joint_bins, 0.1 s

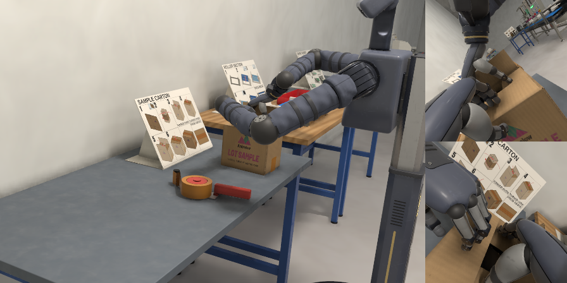R joints 90 27 -103 115 47 -82 98, 506 -42 964, 1 0 -100, 100 -5 1, 96, tips 13 -9 122, 21 106 124, 4 107 125, -13 107 121, -28 105 102. L joints 51 39 -58 90 118 -58 -68, 499 41 958, -3 -48 -88, 6 88 -48, 40, tips 15 -20 124, 21 -73 126, 4 -76 126, -12 -74 122, -28 -76 109. Torso joints 725. Base. Camera -273 1869 1446, 44 -86 -27, -88 -47 7

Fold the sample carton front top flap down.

135 130 132 131 137 125 125 255 128 128 128 128 128 128 128 128 128 128 128 128 128 128 128 128 128 128 129 128 128 128 99 128 128 128 128 128 128 128 128 128 128 128 128 128 128 128 128 128 128 128
